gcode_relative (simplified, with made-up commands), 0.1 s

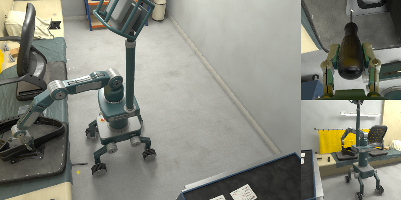R 648 161 262, 0 -1 -100, -22 -98 1, 31. Base. Camera 192 1013 1569, -28 -59 -75, -94 33 9

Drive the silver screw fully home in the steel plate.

G91 G1 X-0.8 Y-1.4 Z0.6 A0.3 B-0.1 C-0.2 S0.0
